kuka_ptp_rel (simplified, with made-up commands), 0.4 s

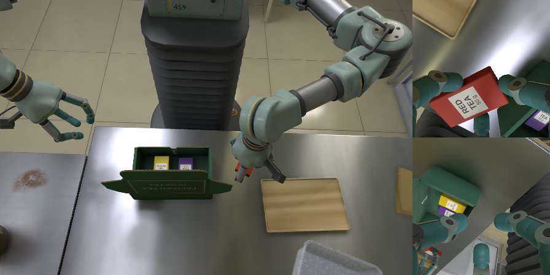R joints 96 60 -84 102 -97 100 13, 475 -256 195, 0 42 -91, -100 0 0, 32, tips 0 -24 147, 21 12 147, -21 12 147. L joints 99 32 -102 96 -114 99 9, 521 156 103, 0 0 -100, 92 -39 0, 43, tips 0 28 145, 27 -14 146, -26 -15 146. Torso joints 357. Base. Camera 791 48 789, -45 0 -89, -4 100 2

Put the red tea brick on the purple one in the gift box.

R: PTP_REL {A1 -0.01, A2 -0.02, A3 -0.01, A4 -0.06, A5 0.00, A6 0.00, A7 -0.03}
L: PTP_REL {A1 -1.92, A2 -13.60, A3 3.54, A4 -4.84, A5 -3.61, A6 1.73, A7 25.04}
L: GRIP(27.9)
